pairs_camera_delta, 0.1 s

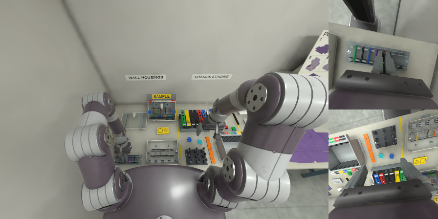R 237 129 652, 0 62 78, -100 0 0, 94. L -257 328 782, 1 90 44, -100 2 -2, 9. Base. Head 0 52. Camera 846, 0 -62 -78

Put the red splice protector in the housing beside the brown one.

R: position x=+0 y=+0 z=+0 | L: position x=+0 y=+0 z=+1 rotation rx=-0.1 ry=+0.3 rz=+0.4 grip=-9 | base forward=+0 left=+0 turn_left=+0.0
